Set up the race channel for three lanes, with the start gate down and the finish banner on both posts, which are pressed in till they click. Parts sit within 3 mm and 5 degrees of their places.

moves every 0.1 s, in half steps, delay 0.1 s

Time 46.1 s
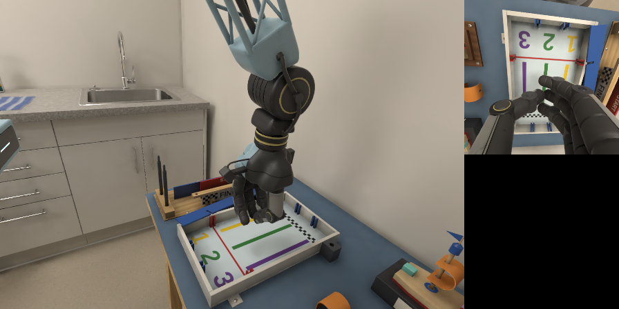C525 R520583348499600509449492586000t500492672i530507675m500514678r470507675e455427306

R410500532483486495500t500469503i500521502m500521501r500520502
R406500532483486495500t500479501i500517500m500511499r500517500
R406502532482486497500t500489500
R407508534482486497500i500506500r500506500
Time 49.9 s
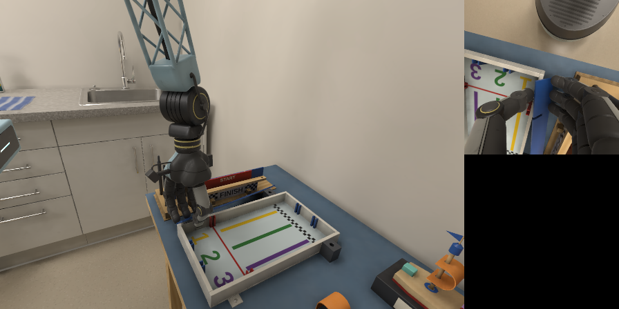C525 R482599363505599489436511576033t500471675i530527677m500527677r470526677e445422343

hold
Rt500501499
hold
hold
R496486497
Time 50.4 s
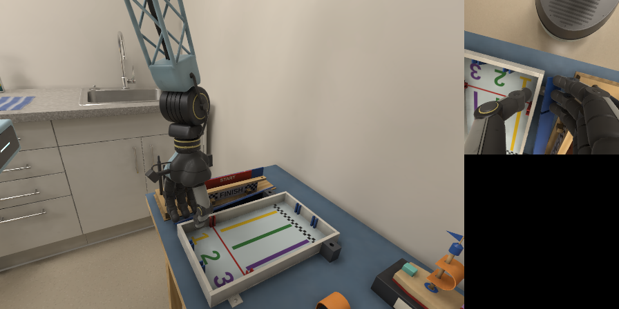C525 R482599363505599489436511576037t500469676i530529678m500528678r470528678e445422343

R493466495498500502500
R484454485488504510500
R476460474474508522500
R469472465460510534500
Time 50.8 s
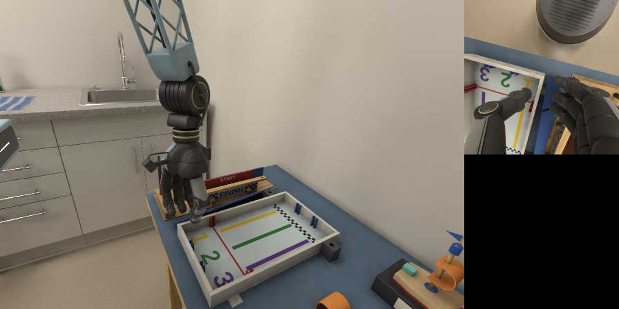C525 R480592360500599484437513576037t500469676i530529678m500528678r470528678e442419340

R464482460455510543500
R465492464457508544500
R468504471463506541500
R477510482475502532500
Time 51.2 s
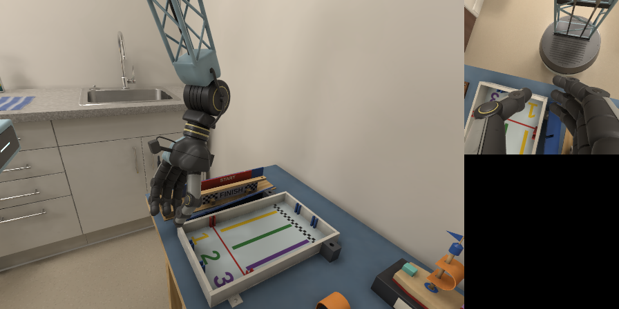C525 R473588352473587458437517576037t500469676i530529678m500528678r470528678e449425343

R483512489484500522500
R493508493492500511500
R494504497495500505500
R498502500
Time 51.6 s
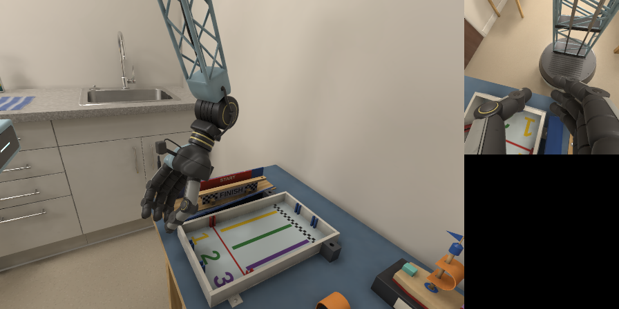C525 R469590350462578450435516574037t500469676i530529678m500528678r470528678e457433346

hold
hold
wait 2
R502518498
R504532501
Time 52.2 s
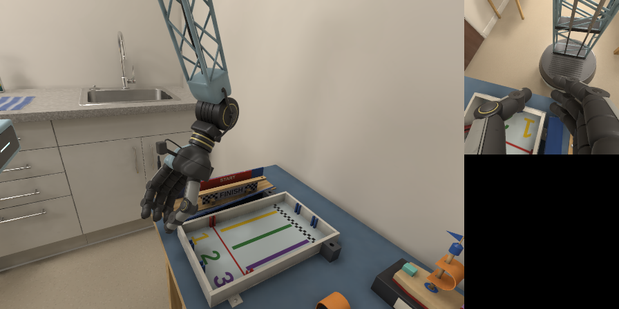C525 R469590350462577450435516574037t500469676i530529678m500528678r470528678e457434347

R510534504
R517522509
R522512514502502498500
R527504519
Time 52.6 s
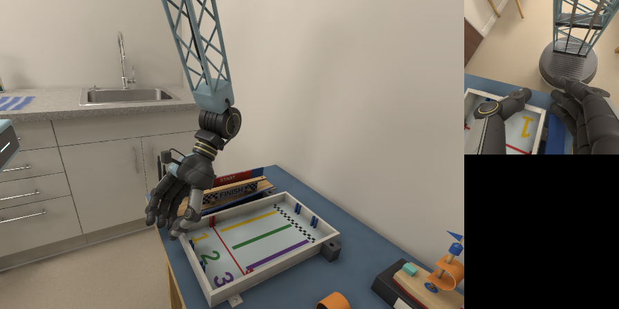C525 R472596351462577450435516574037t500469676i530529678m500528678r470528678e461439349

R527500519504502501500
R527500519
R528502517504502501500
R535502522
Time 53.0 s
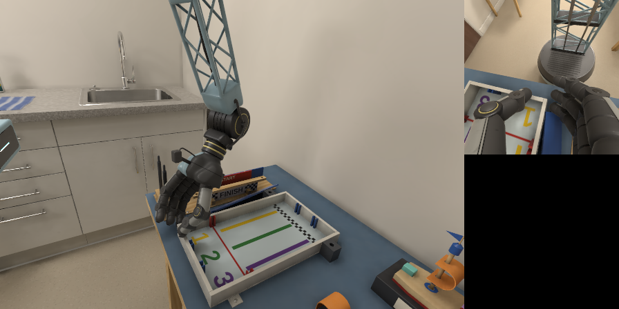C525 R476596354460578452437515576036t500469675i530529678m500528678r470529678e463441349

R533504520504500501500
R531500519506502499500
R531500519508504501500
R531500519508504501500
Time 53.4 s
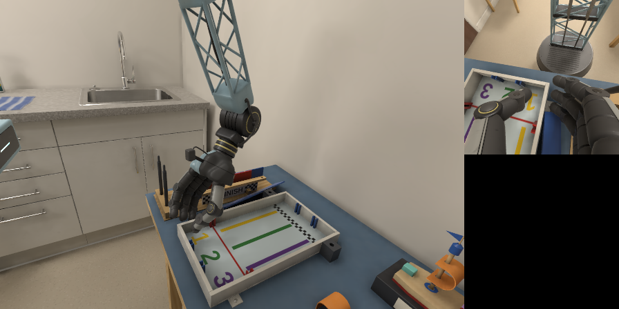C525 R483597359460580455438512577036t500469675i530529678m500528678r470529678e465443348

R531502519506506501500
R531502519506506501500
R531502519508504501500
R532500517508504501500
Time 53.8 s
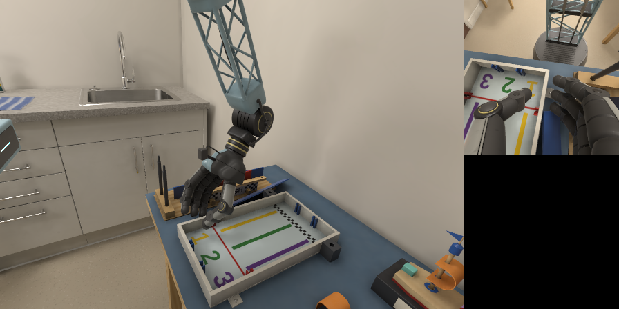C525 R490597363457581460440508580036t500469675i530529678m500528678r470529678e468446346

R524500514506504501500
R515502510
R507502505
hold
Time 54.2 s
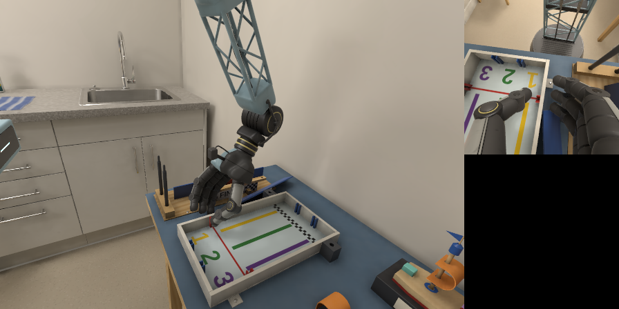C525 R494597366456582464442504581036t500469675i530529678m500528678r470529678e471449345

hold
hold
R493478495
R493458493502502500500r500500501
R512446504512504498500
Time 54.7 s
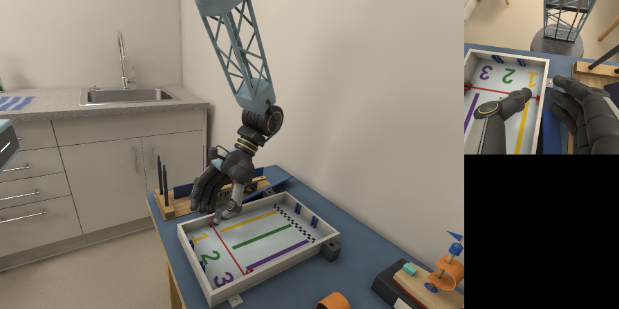C525 R494596366456582464442504581036t500469675i530529678m500528678r470529678e470448345

R541454521523508496500t500501500i500498500m500498500r500499500
R575464538533512495500t500504501i500494500m500494500r500495500
R597472552541514494500t500508501i500491500m500491500r500492500
R608480558547514495500t500510500i500489500m500495500r500489500
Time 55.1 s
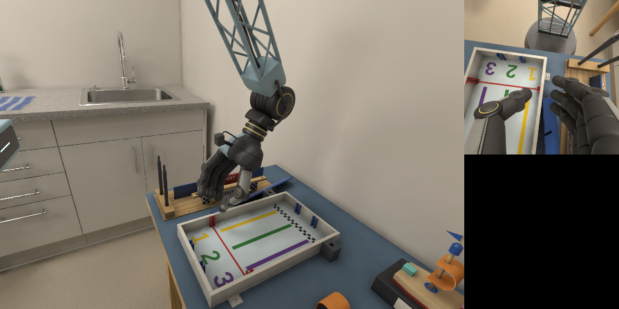C525 R501587370457587478446494584034t500470676i530527678m500526678r470528678e468442336

R608484560549512496500t500506500i500494500m500494500r500494500
R607492564551510496500t500506500i500496500m500495500r500495500
R607498566551508498500t500503499i500498499m500498499r500498499
R607506568551506500500t500507498i500496499m500496499r500495499
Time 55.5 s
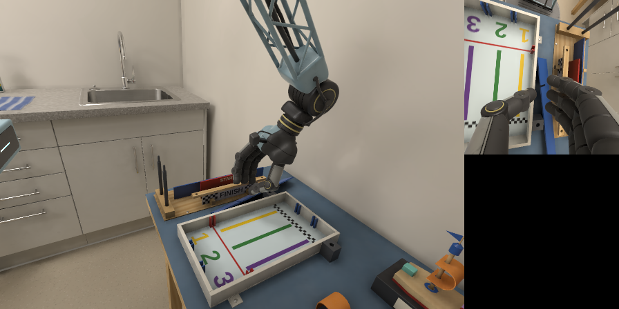C525 R523583383458590511452468582017t500478676i530518678m500519678r470519679e475450324

R604512569551504500500t500501500i500499500m500499500r500499500
R602522571552502502500t500504499i500498500m500498500r500498500e554614492
R596532570550502504500t500499501i500501500m500500501r500501500e548618528
R570550558541500507500i500501500e542622529
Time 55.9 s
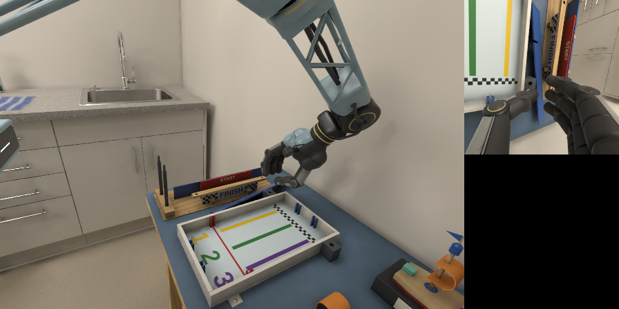C525 R546585399458579545455439565010t500483675i530515678m500516678r470516678e489476319

R538562539533500509500e535618512
R515552519521502507500e523586494
R505532509511502506500e511548496
R499514504e504520499
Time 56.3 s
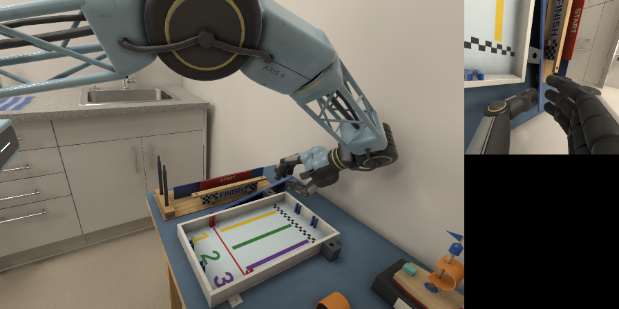C525 R554594406454567558459426553012t500482676i530516678m500516679r470516678e494493321

R498508502e502508498
Re502504498
R498502500
hold
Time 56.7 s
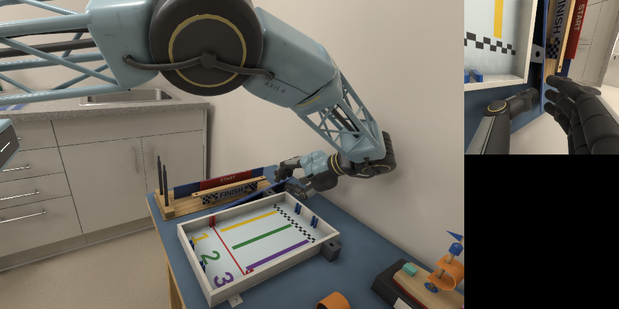C525 R554596406453565560460424551012t500482676i530516678m500516679r470516678e495495321

hold
hold
R492512511
R482522521502498500500
R480524525
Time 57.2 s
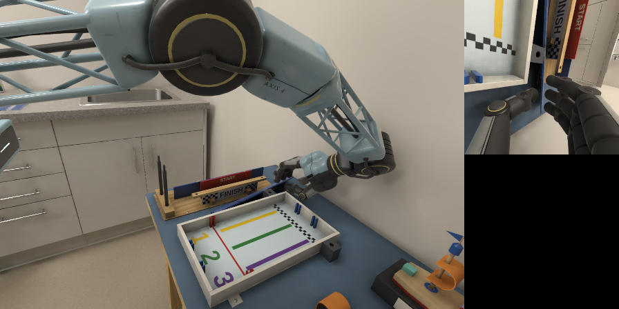C525 R554597407453565560460424551012t500482676i530516678m500516679r470516678e495496321

R483518520
R488512514
R492508511t500502500i500499500m500497499r500499500
R497504506t500505500i500496500m500494499r500495500
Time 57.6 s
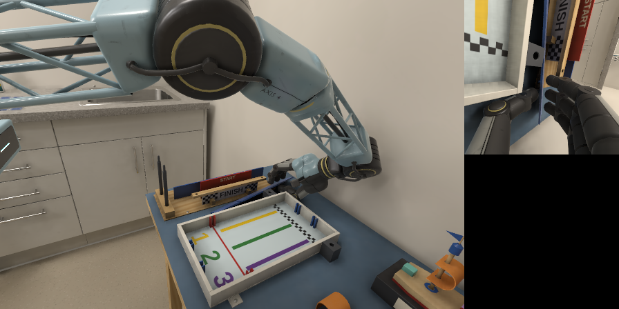C525 R550601411453565560459424550012t500482676i530516678m500516679r470516678e495497322

hold
Rt500505500i500495500m500495500r500495500
Rt500505500i500495500m500496500r500495500
Rt500500499i500495500m500501500r500495500
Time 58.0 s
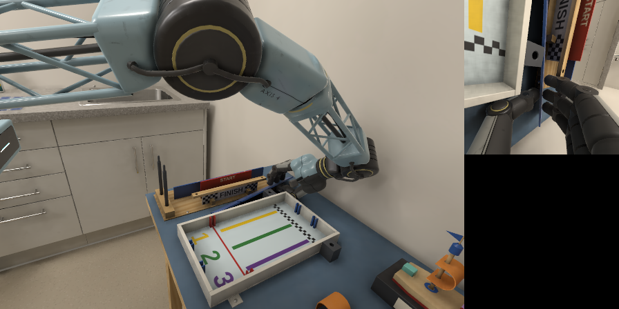C525 R549601412453565560459424550003t500486676i530513678m500511678r470512678e495497323

Rt500499500i500495500r500500499
Rt500510496i500497498m500495498r500496498
Rt500520491i500493496m500489496r500492496
Rt500527487i500489495m500486495r500488495
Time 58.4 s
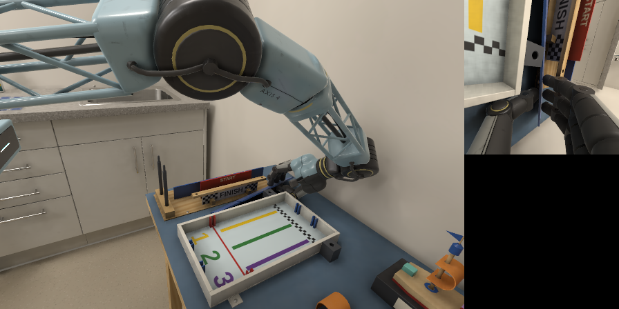C525 R549601412453565560459424550002t500485676i530509678m500511678r470510678e495497323

Rt500524488i500488495
R500498500r500487495
Ri500488494m500487494
hold
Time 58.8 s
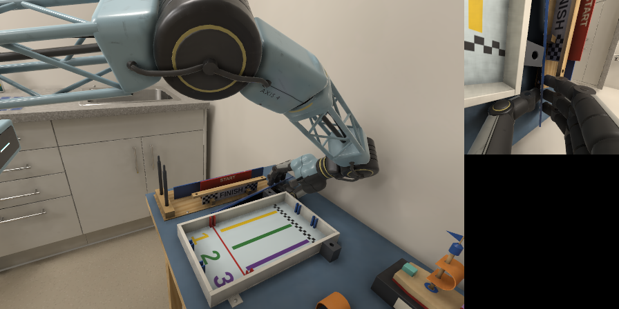C525 R549601412453565560459424550000t500489675i530510678m500510678r470510678e495497323

hold
R500488500496500497500
R498476500495500495500
R498464500487500490500
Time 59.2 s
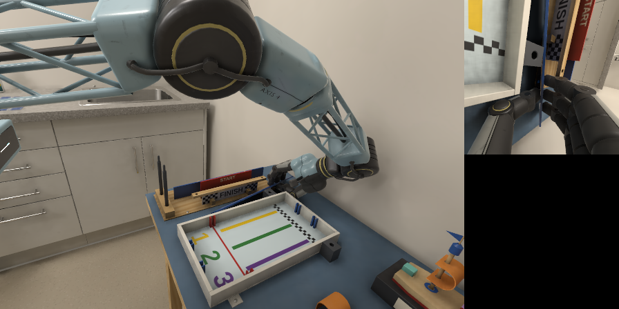C525 R549601412453565559459424551000t500489675i530510677m500510678r470510678e495496323

R500464498480500485500
R502462500475498482500
R498462498473500479500
R497454491470500475500
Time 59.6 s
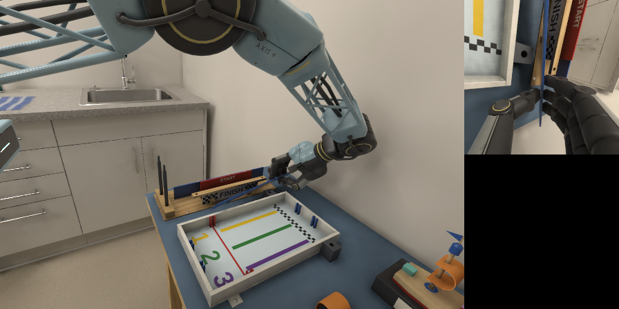C525 R550594412460576551452435559000t500489675i530510677m500510678r470510678e491483326

R495442481464502472500
R492434460460504469500e436378530
R492438438459508467500e434384506
R496454414468510475500e446408481
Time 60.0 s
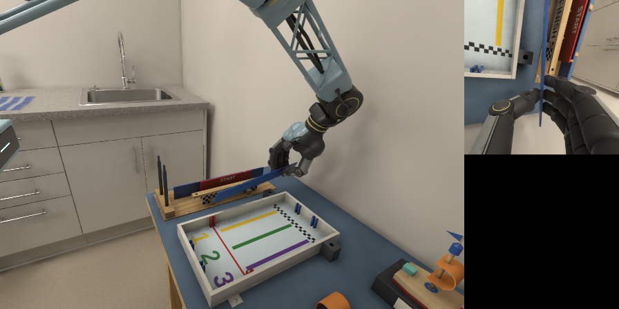C525 R549584408476592532443460572000t500489675i530510677m500510678r470510678e481461333

R498476400480510483500e460432471
R501496391487512490500
R500498387491512492500
R500500389493512493500
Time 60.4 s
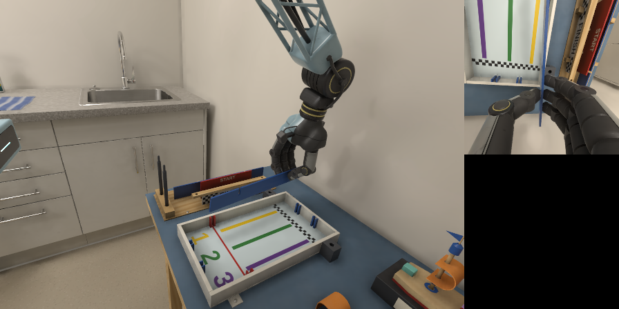C525 R549578388492598517445481581000t500489675i530510677m500510678r470510678e471445328

R501504391493510493500
R501514405493508495500
R502522427494506497500
R501522456
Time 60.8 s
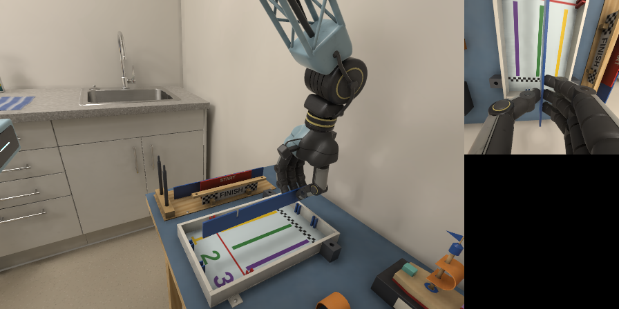C525 R549579366498599513450487586000t500489675i530510677m500510678r470510678e467439320

R502516476
R501510492
R500506498
hold
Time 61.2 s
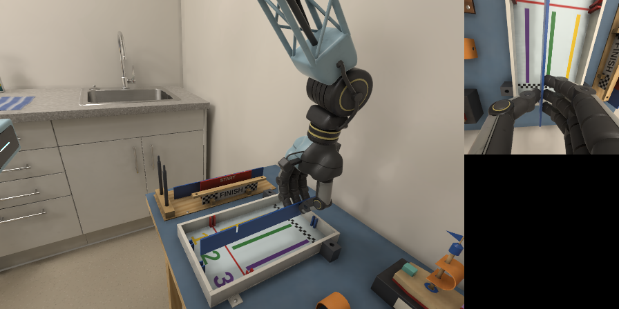C525 R550583360498599512452488587000t500489675i530510677m500510678r470510678e468440317

hold
R500500500
Rt500522489i500488495m500486494r500487494
hold
hold
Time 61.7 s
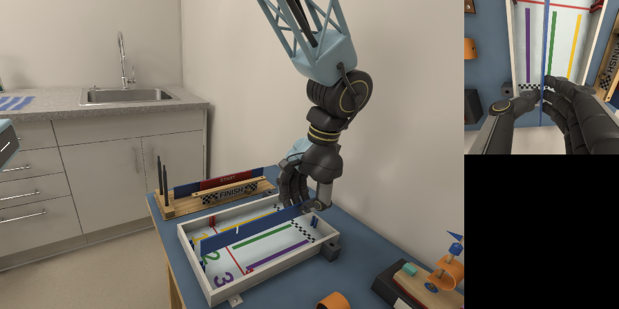C525 R550583360498599512452489587000t500489675i530510678m500510678r470510678e468440317

hold
R500506502494500497500
R500510502491502494500
R497514504491500494500
R500516500
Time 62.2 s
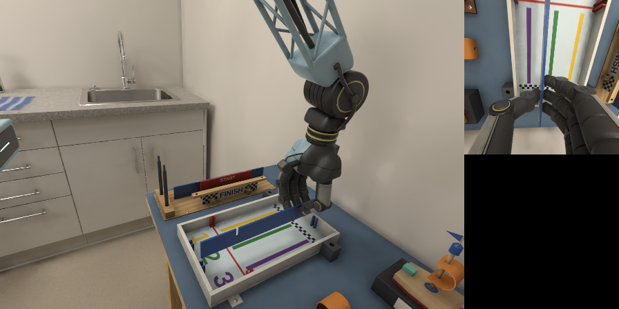C525 R550584360500600509452492587000t500489675i530510678m500510678r470510678e468440320

R500520500
R500522500
R496516499
R496512497
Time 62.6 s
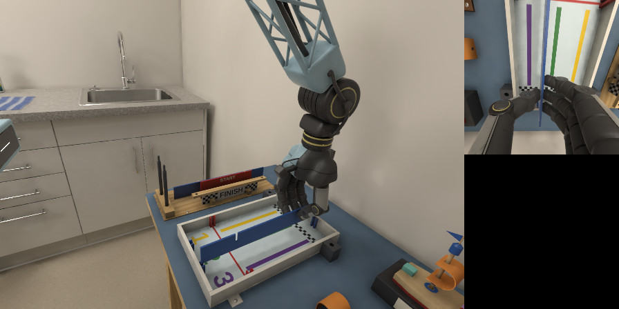C525 R549588360501600507451494587000t500489675i530510678m500510678r470510678e469441322

R498518498497500504500
R502530500497500508500
R502536500501500508500
R500532500505502507500
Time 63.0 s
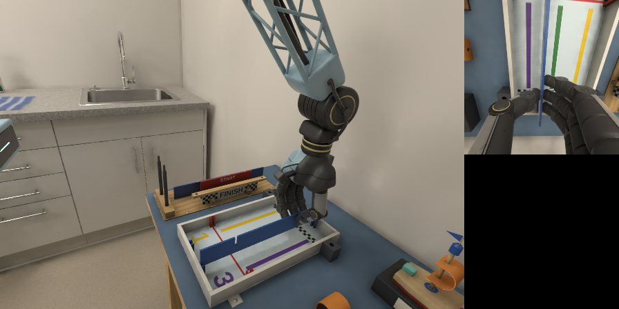C525 R549593360498600506451494587000t500489675i530510678m500510678r470510678e473446323

R500524500506502503500
R500520500
R498512500
hold
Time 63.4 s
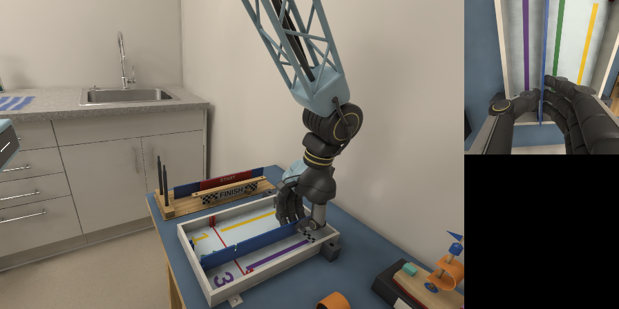C525 R550598360496600509452491587000t500489675i530510678m500510678r470510678e475449321

hold
R500502502
Rt500516492i500491496m500489495r500490496
Rt500506498i500497499m500496499r500497499
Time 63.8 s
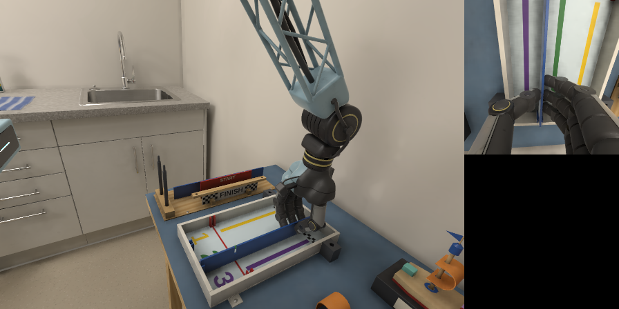C525 R550598360497600509452491587000t500489675i530510678m500510678r470510678e475449321

R500500500t500499500i500501500m500501500r500501500
hold
R500500500t500499500i500501500m500501500
Rr500501500
Rt500497500i500503500m500503500r500503500
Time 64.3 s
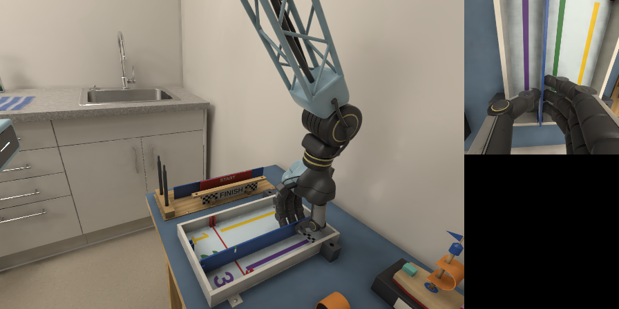C525 R550598360497600509452491587002t500486676i530512678m500512678r470512678e475449321

Rt500493500i500506500m500507500r500507500
Rt500492500i500507500m500508500r500507500
Rt500494500m500505500
R500494500t500497500
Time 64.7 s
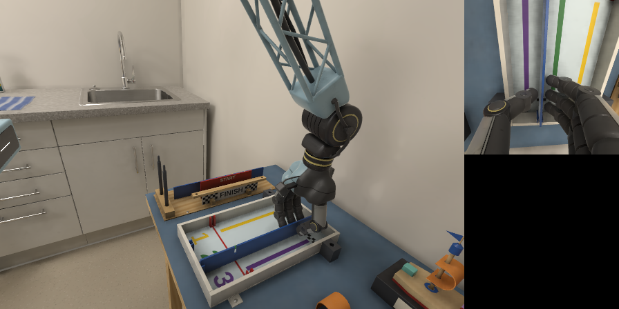C525 R550598360496600509452491587015t500480676i530517678m500518678r470518678e475449321

R500474500
R493450505
R469430517
R438428533
